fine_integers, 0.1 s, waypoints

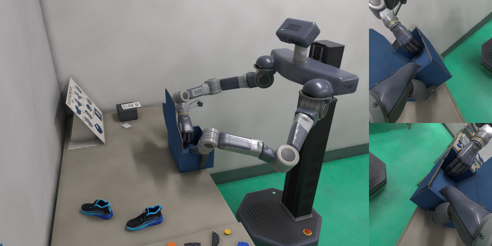R 558 -113 2, 6 -11 -99, -2 99 -11, 3, tips 15 38 124, 19 56 125, 5 56 125, -12 55 121, -27 53 108. L 563 121 6, 7 0 -100, 1 100 0, 11, tips 15 -42 122, 21 -68 124, 4 -69 124, -12 -67 121, -27 -69 109. Base. Camera 943 1203 816, -24 -86 -46, -96 28 -2
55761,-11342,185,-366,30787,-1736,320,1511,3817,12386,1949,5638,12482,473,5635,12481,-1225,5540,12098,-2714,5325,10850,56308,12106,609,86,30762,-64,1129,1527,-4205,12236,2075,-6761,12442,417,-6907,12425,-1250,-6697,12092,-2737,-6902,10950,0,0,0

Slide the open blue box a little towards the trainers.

55893,-11478,-535,-317,30836,-1821,0,2032,7487,10346,1976,3734,11602,495,5034,12282,-1199,5233,11965,-2606,5147,10779,56274,11898,-1069,96,30904,33,0,1635,-4660,12110,2081,-6773,12441,421,-6783,12360,-1252,-6683,12090,-2728,-6923,10951,28,-3,-1
